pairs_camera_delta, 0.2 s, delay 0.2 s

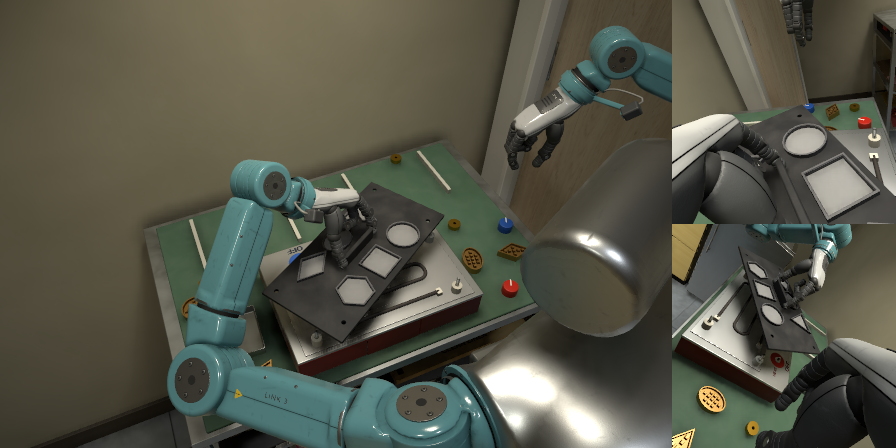R 340 -111 960, 3 68 73, -99 12 -7, 13, tips 15 27 124, 15 67 125, 6 43 74. L 38 33 915, 38 79 49, -59 61 -53, 51, tips 15 -1 126, 15 -89 126, 6 -45 63. Base. Camera 1683, -3 -68 -73

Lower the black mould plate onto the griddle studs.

R: position x=+0 y=+0 z=+0 thumb thumb_x=+0 thumb_y=+0 thumb_z=+0 index index_x=+0 index_y=+0 index_z=+0 middle middle_x=+0 middle_y=+0 middle_z=+0 | L: position x=+23 y=+10 z=-14 rotation rx=+0.7 ry=+12.1 rz=+13.1 grip=-15 thumb thumb_x=+4 thumb_y=-37 thumb_z=-2 index index_x=+3 index_y=+39 index_z=-6 middle middle_x=+0 middle_y=+0 middle_z=+0 | base forward=+0 left=+0 turn_left=+0.0
